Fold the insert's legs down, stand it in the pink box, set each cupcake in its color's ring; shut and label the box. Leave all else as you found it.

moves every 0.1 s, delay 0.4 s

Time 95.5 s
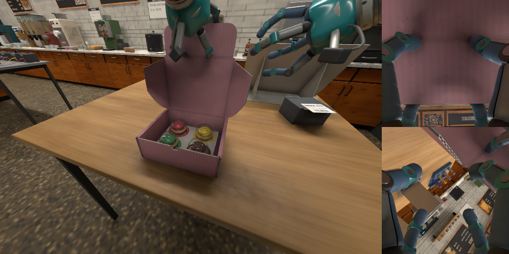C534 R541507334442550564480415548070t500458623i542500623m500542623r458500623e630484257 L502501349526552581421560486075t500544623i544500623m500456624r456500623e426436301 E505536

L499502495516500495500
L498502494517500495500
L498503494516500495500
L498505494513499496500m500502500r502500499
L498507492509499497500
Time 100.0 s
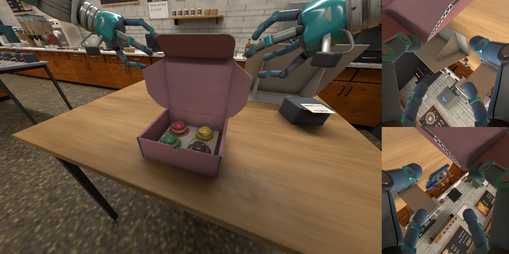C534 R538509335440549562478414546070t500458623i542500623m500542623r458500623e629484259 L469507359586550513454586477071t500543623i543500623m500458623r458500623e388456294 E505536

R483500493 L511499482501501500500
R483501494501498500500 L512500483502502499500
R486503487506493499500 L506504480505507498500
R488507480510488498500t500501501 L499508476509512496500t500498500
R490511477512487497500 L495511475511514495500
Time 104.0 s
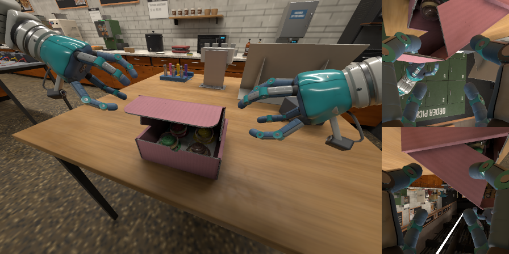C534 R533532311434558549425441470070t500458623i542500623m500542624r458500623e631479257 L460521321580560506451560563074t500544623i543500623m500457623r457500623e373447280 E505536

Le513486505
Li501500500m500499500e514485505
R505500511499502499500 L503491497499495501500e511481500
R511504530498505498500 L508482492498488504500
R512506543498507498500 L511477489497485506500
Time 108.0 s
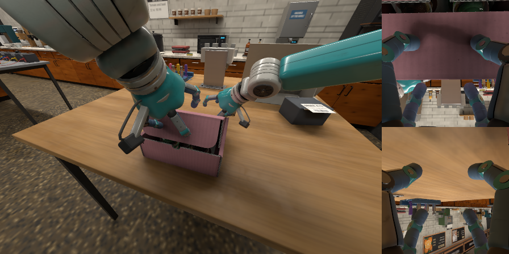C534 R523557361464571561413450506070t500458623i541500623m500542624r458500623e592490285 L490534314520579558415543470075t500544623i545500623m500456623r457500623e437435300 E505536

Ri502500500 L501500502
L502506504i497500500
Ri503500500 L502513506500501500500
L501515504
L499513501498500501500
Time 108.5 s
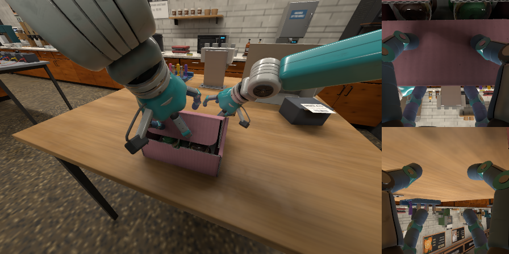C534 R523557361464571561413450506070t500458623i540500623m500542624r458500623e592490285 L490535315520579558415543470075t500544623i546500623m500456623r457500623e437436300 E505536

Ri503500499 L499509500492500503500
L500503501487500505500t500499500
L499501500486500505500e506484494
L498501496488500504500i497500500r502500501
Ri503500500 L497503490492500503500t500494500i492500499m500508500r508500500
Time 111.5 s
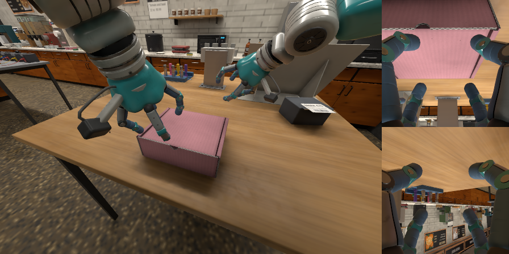C534 R532533355464571560414450507070t500458623i542500623m500542624r458500623e606472282 L480534310513591538412529463075t500544623i544500623m500455623r455500623e431427296 E505536

R501499499
hold
hold
hold
Rt500499500i503500501m500501500r497500500
Rt500491502i512500501m500509502r488500501
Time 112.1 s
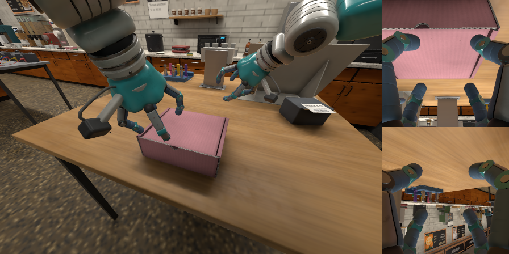C534 R532533355464571560414450507070t500458623i542500623m500542624r458500623e606472281 L480534310513591538412529463075t500544623i544500623m500455623r456500623e431427296 E505536

Rt500482502i535500497m500520502r465500497
Rt500474500i544500490m500526500r456500490
Ri535500488m500522498r465500488
Rt500487497i520500489r479500489
Rt500494498i512500491r488500492
Rt500497499m500502499r493500494
hold
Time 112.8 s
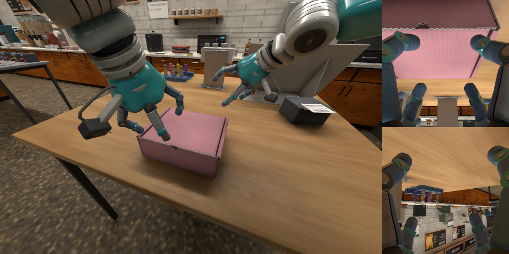C534 R532533355464571560414450507106t500440626i573500622m500560626r428500622e606472281 L480534310513591538412529463075t500544623i544500623m500455623r456500623e431427296 E505536

R508500498503498497500t500511500m500492499 L500498501501504499500t500495500i495500500m500505500r505500500
R524502495506495491500t500513500m500488499 L500498507501511498500
R536504493508494487500t500512500m500489500 L500499511501516498500t500495500i495500500m500505500r505500500
R538504492510493485500t500508500m500489500 L501499512502518498500t500495500i495500500m500505500r505500500
R536504492510493485500t500506500m500488500 L501499512502518498500t500495500i495500500m500505500r505500500
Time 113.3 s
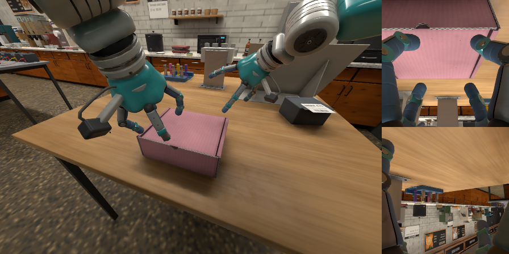C534 R532533355464571560414450507126t500427623i595500609m500573623r406500610e606472281 L480534310513591538412529463075t500544623i544500623m500455623r456500623e431427296 E505536

R535504492509493486500t500505500m500489500 L500498512501517497500t500495500i495500500m500505500r505500500
R534504493509493486500t500505500m500489500 L500498512501517497500t500495500i495500500m500506500r505500500
R533504493509493485500t500506500m500488500 L500499512501518498500t500495500i495500500m500506500r505500500
R532505493509493485500t500507500m500488500 L500499512501518498500t500495500i495500500m500506500r505500500
R531505494510493486500t500508500m500488500e514500485 L501499513502517497500t500495500i495500500m500506500r505500500
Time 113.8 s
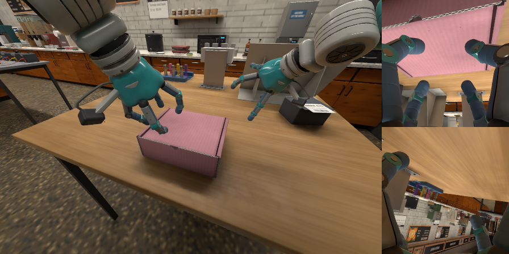C534 R549536352472569567405472490097t500444623i596500609m500555623r407500612e616471274 L481534316527590535406533490061t500536623i538500623m500462623r463500623e425428297 E505536

R530505494510493486500t500508500m500488500 L501499513502517497500t500495500i495500500m500506500r505500500
R529504494509493486500t500507500m500488500 L500499512501518498500t500495500i495500500m500506500r505500500
R528504494509493486500t500512500m500487500 L501498512501518498500t500495500i495500500m500506500r505500500
R527505494509493485500t500512500m500494500 L502498512501517497500t500495500i495500500m500506500r505500500
R526504495509493485500t500513500m500494500 L501499512501517497500t500495500i495500500m500506500r505500500
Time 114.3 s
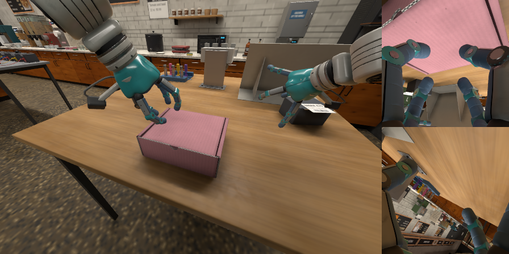C534 R568539349481563575404502474071t500453623i596500609m500538623r407500612e625470266 L482534323542587525410538521045t500529623i530500623m500470624r470500623e421428296 E505536

R526504495510493486500t500510500m500498500 L500500513502517498500t500495500i495500500m500506500r506500500
R525504495510493486500t500503499i499500501m500492498r497500497 L501499512502517498500t500495500i495500500m500506500r506500500
R524504495509493486500t500503500i501500500m500499500r496500497 L502498512501518497500t500495500i495500500m500506500r506500500
R523504495509493486500t500504499m500495498 L501499512501518497500t500495500i495500500m500506500r506500500e496517507
R523504496510493486500t500508497i497500503m500491496r498500499 L500499513502517498500t500495500i495500500m500507500r506500500e494521508
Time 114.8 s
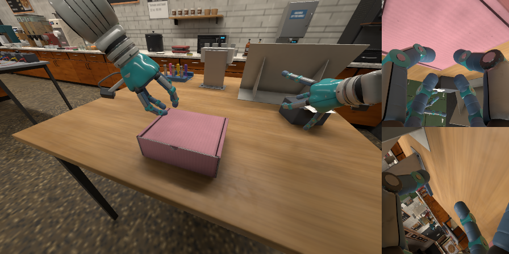C534 R583542346486554583413533463041t500470623i596500609m500524624r407500612e632473257 L483534330553584511424541551028t500521623i523500623m500479624r477500623e423430297 E505536

R523505495510493485500t500501500i499500500m500500499r497500498 L501498513502517498500t500495500i495500500m500507499r506500499e495521507
R524504495510493485500t500500501i501500499m500505502 L502498512501517497500t500495500i495500500m500507499r506500499e498523507
R522503496509493486500 L501499509501513498500t500495500i495500500m500507499r506500500e499518505
R521504496509493486500i503500497 L500499504501506499500t500495500i494500500m500506500r505500500
R521504496510493486500r498500498 L500498500t500495500i494500500r505500500
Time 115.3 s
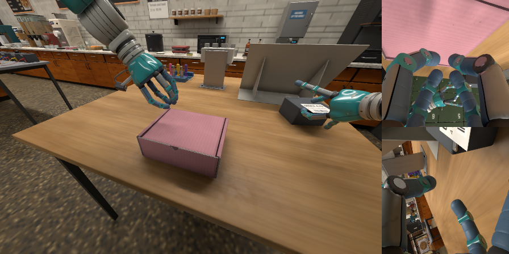C534 R597545343487543589432561461025t500478622i595500609m500517621r406500610e636478248 L483534337558582494448542574012t500513623i517500623m500487624r485500624e423438301 E505536

R521504495510493485500e501509493 Lt500495499i494500499r507500499
R521503496510493485500i502500498 Lt500496499i493500499
R521503498510493486500 Lt500495497i493500496m500507496r507500496
R521504497509493486500i502500498 Lt500494497i492500496m500509495r509500495
R521504496509493485500 Li492500495
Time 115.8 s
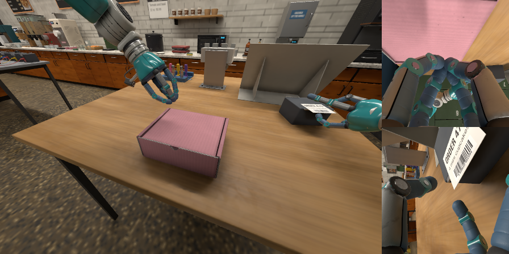C534 R609548341484531594457584466030t500478623i594500610m500522623r405500610e639484240 L484534341558580485464542583000t500507624i510500624m500494625r491500624e422445303 E505536

R521503496509493485500 Lt500494497i492500496
R520503497509492486500i502500498
R515502498507494489500
R506500498i502500498
R501499499501500498500i502500498
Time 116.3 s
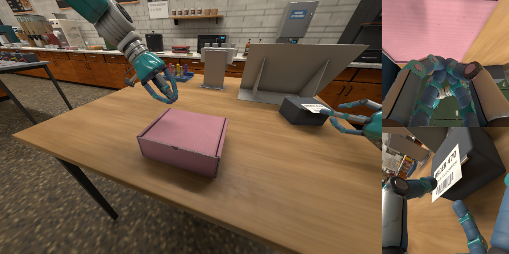C534 R621550340478519596487597478030t500478623i593500611m500522623r405500610e638487239 L484534341558580485463542583000t500506624i509500624m500495624r492500625e422445303 E505536

R500498499i504500496 Lr508500496
R500498499500500500500 Lm500508496
R497499503t500502499m500496498r499500499 Li493500496
R490501511500502500500t500506498i503500498m500491497r501500500
R488501516t500501499i504500496m500497499r499500499
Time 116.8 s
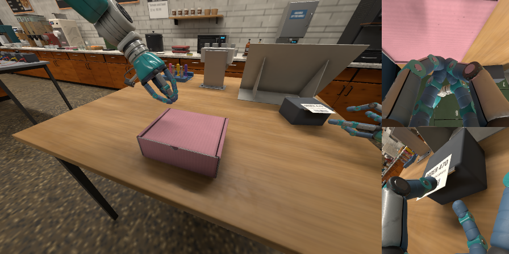C534 R627552339473514595504599486030t500478623i592500613m500522623r405500610e637490240 L484534341558580485463542583000t500506624i509500624m500495624r492500625e422445303 E505536

R491501517t500504499i503500498m500494498r499500499
R495500513t500497501i503500497m500503501r496500497 Lt500495497r507500496
Rt500502500i501500500m500497499r497500498 Lm500507496
Rt500506498i495500504m500492497r501500500
Rt500501501i500500499m500500502r499500499
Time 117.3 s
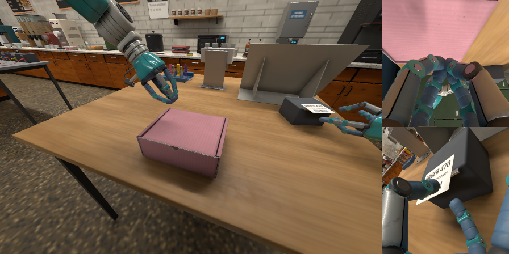C534 R624552343474514596504599486021t500482622i594500611m500516621r407500612e636492243 L484534341558580485463542583000t500506624i509500624m500495625r492500625e422445303 E505536

Rt500502502m500500503r498500498 Lm500507496
Rt500501502m500500503
Rt500504501m500496501
Rt500505500m500495500
Rt500506500m500494500 Lm500507496
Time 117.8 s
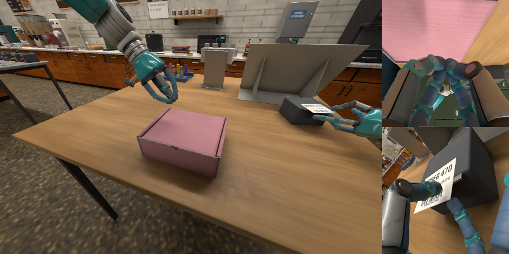C534 R623553347474514596504599486013t500485621i591500613m500512620r408500612e634493245 L484534341558580485463542583000t500506624i509500624m500495624r492500624e422445303 E505536

Rt500506500m500494500
Rt500506500m500494500
Rt500506499m500495499
Rt500504498i504500497m500493497
Rt500508495i502500499m500487492r499500499
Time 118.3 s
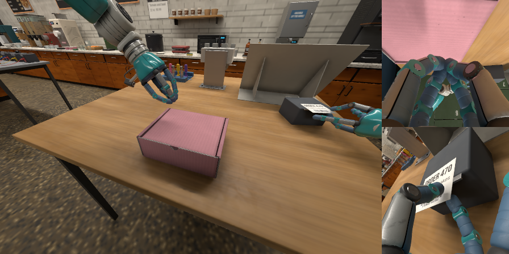C534 R623553347474514596504599486006t500490623i592500612m500510624r407500611e634493245 L484534341558580485463542583000t500506624i509500624m500495624r492500624e422445303 E505536

Rt500511492i498500502m500481487r502500502
Ri494500505m500482488r505500504 Lr506500496
R500498499t500511493i494500505r505500504
R500494500494500501500i494500504m500483489r505500504
R500490501487500501500i496500503r504500503
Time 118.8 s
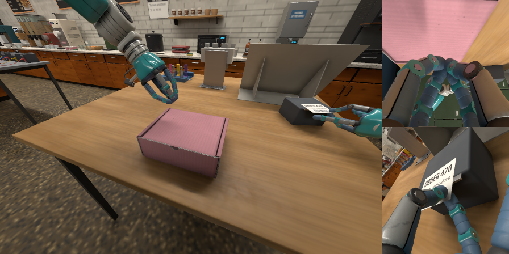C534 R623553347474514596504599486000t500495623i594500610m500505624r407500611e634493245 L484534341558580485463542583000t500505624i509500624m500494624r492500624e422445303 E505536

R500488502484500501500i497500502m500484490 Li494500497m500506496
R500489504483500501500i497500502r502500501 Lt500496497
R500490504483500502500
R499490504484499502500
R500489504486500501500r503500502
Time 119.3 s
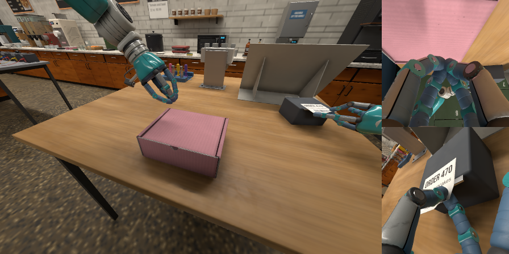C534 R623551347474523594503597477000t500495623i586500617m500504623r413500616e636488245 L484534341558580485463542583000t500505624i509500624m500495624r491500624e422445303 E505536

R500486503488500500500
R500484500493500500500
R500481498
R500479497501500500500t500512493i499500501r500500499
R500478498503500500500
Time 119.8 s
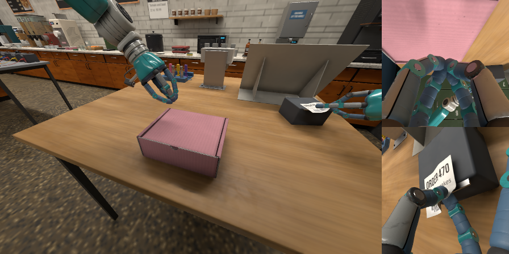C534 R623547349473549583500586449000t500495623i584500618m500503623r416500618e636472251 L484534341558580485463542583000t500506623i509500624m500494623r491500623e422445303 E505536

R499485500r501500500
Ri501500499r504500502
Rr506500503
hold
hold
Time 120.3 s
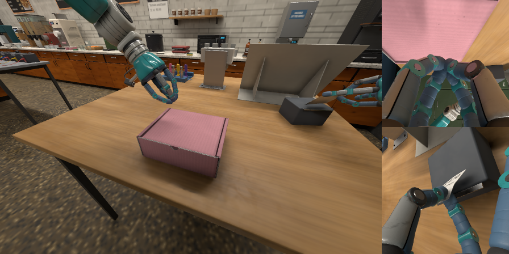C534 R623537349473552581500584445000t500495623i583500619m500504623r419500619e636462250 L484534341558580485463542583000t500506623i509500624m500494623r491500623e422445303 E505536

Re498497503
Re497495505 Lr506500497
Re496494507
Re495492507
R493497497e498495503
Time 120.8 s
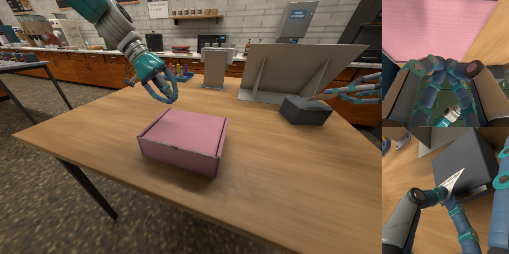C534 R623536349473552581500584446000t500495623i580500620m500504623r424500622e636462250 L484534341558580485463542583000t500506623i509500624m500494623r491500623e422445303 E505536

R481495494e502497496
R473493492e506501489
R471493492e506504490
R472494492501499500500e502499496
R473495493e496490505
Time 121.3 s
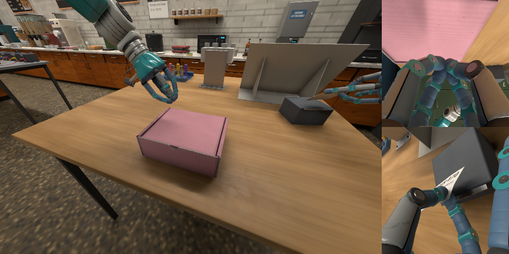C534 R622536349473552581500584446000t500495623i580500620m500504623r424500622e634458252 L484534341558580485463542583000t500506623i509500624m500494623r491500623e422445303 E505536

R474495494e491484512
R471494493e488481515
R462493490501502499500e486482517
R454494488502503499500e486489518
R451496487503504498500e487497518
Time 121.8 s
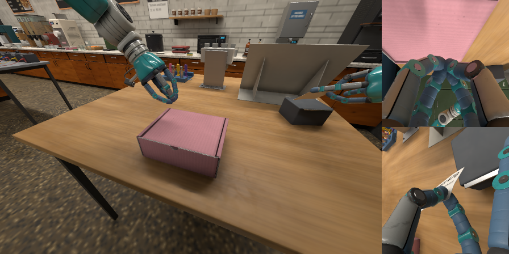C534 R607533345473551581500585447000t500495623i580500620m500504623r424500622e635457250 L484534341558580485463542583000t500506623i509500624m500494623r491500623e422445303 E505536

R451498487504505498500e485503522
R450499487505506498500 Lr505500497
R449499487505507498500
R450499487505507497500
R451498487505507497500e459516535
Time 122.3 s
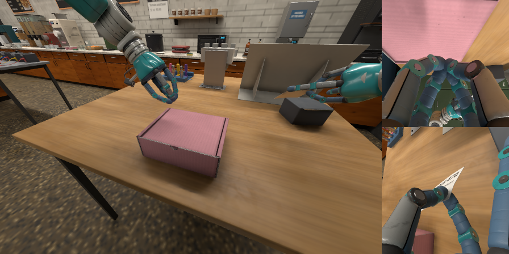C534 R585531341477549584499586449000t500495623i580500620m500504623r424500622e628450259 L484534341558580485463542583000t500506623i509500624m500494623r491500623e422445303 E505536

R450499487506507498500e456518534
R450498488506507498500e451521531
R450499487506507498500
R451499487506506497500
R454501488504505498500
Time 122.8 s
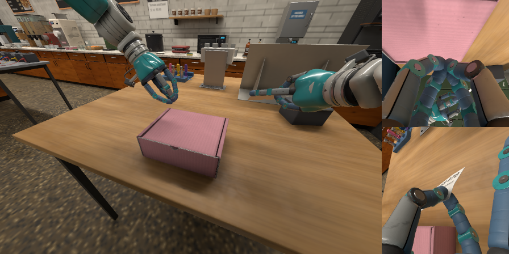C534 R557531334490542590498590457000t500495623i580500620m500504623r425500622e612455277 L484534341558580485463542583000t500506623i509500624m500494623r491500623e422445303 E505536

R456503489503504499500
R457506489502503499500 Li495500497m500505497
R457507489
R459509490
R463510491500500500500
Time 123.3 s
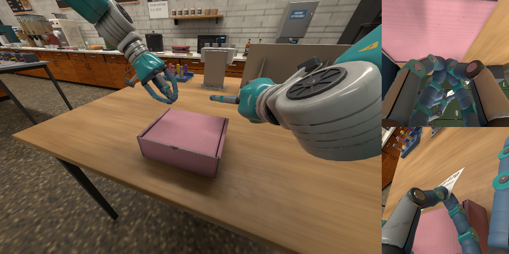C534 R530531328502533594498594467000t500495623i580500620m500504623r425500622e585468290 L484535341558580485463542583000t500506623i509500624m500494623r491500623e422445303 E505536

R471514491498500500500e471515496
R480516492495500500500
R491514495491500501500
R498511497487500501500 L503501497m500506497
R501508499484499501500 L511509491e499509502
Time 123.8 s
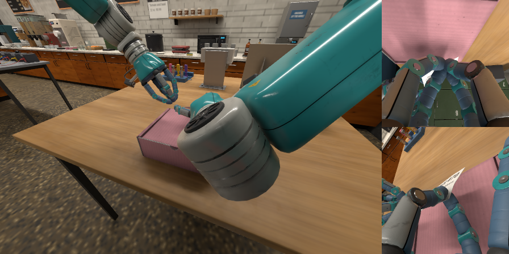C534 R508536323505531595498595469000t500495623i580500620m500504623r425500622e563480291 L484535341558580485463542583000t500506623i509500623m500494623r491500623e422445303 E505536

R500506499483499501500 L517516485
R500504500482500501500 L517518484
R500503501482500501500 L516517486
R501502501482499501500 L512515490
R500501501485499500500 L507514493
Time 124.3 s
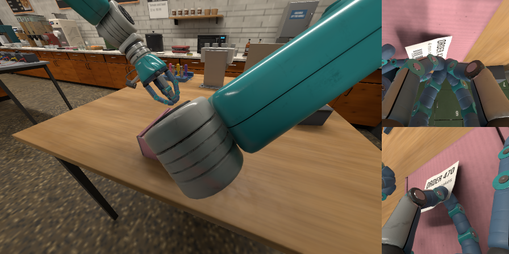C534 R502544321505549587497587451000t500495623i580500620m500504623r425500622e561483291 L486536339558580485463542583000t500506623i509500623m500494623r491500623e422446303 E505536

R500500500492500500500 L503512497
R499499499m500485491 L501508499
L500504499i494500497m500507497r507500497
R500499499500500500500 Lt500491495i488500493m500513492r513500492
Lt500488493i483500490m500519488r519500489
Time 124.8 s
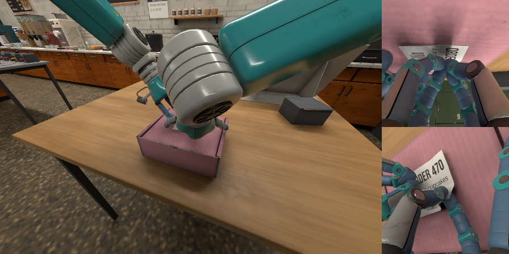C534 R502548321504575566496566425000t500495623i580500620m500504623r425500622e567480291 L493546333558580485463542583000t500506623i509500623m500494623r491500623e426452305 E505536

Lt500488493
R500498500 Lt500488493
R500498501 Li483500490
R500498502 Lr518500489
R500499503
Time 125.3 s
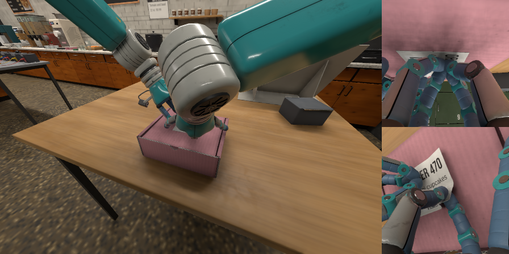C534 R502548321504576564496565424000t500495623i581500620m500504623r425500622e567480292 L493548333558580485463542583000t500505622i507500622m500495623r492500623e426454305 E505536

R501499503t500508496i503500498m500489494 Lt500487493i482500490m500519488r519500489
R501498503t500502499i501500500m500497499
R500498502t500499500m500501500
R500498500t500498500m500502500
R501497499t500497499m500504500
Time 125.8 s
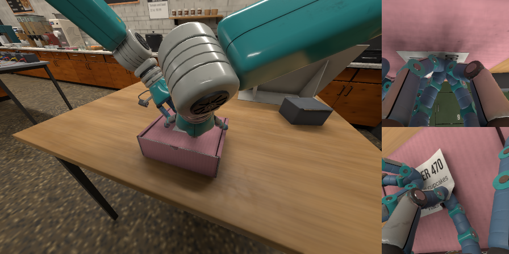C534 R502548322504576564496564424000t500496623i581500620m500504623r425500622e567479292 L493548334558580485463542583000t500504623i507500622m500495623r493500623e426454305 E505536

R501496499t500495500i502500499m500507500r497500499
R501496498t500487500i508500495m500515499r489500494
R502496497t500489500i508500495m500514497r485500491
R502496494i510500492m500511497r486500491
R502496489m500506497r490500492
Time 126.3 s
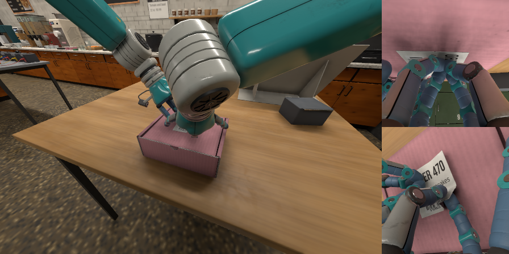C534 R503547322504576564496565424001t500493623i581500620m500507624r425500622e568479292 L493548333558580485463542583000t500504623i507500623m500495624r493500624e426454305 E505536

R502496486i506500495r494500495
R502497485i505500496m500500498r497500497
R502497485m500498498 L498504500
R502497485m500497499
R502498486m500496499
